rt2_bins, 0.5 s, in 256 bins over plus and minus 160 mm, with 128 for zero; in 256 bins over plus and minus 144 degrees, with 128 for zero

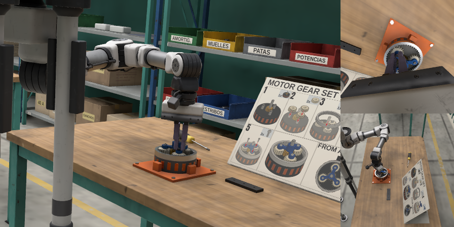R 406 -343 82, 2 0 -100, -28 96 0, 8. Base. Camera -1023 -893 464, 91 37 -19, 39 -92 9

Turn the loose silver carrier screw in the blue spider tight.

0 128 128 128 129 129 72 255 128 128 128
